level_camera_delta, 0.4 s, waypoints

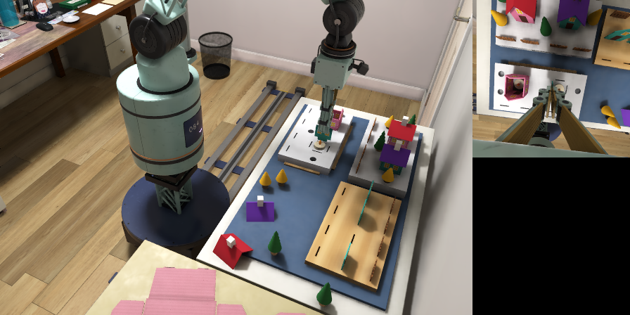R 265 728 983, 0 100 0, -43 0 -90, 1. Camera 1629, 0 66 75, 100 0 0

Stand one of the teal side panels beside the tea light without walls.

R501506500500500500499
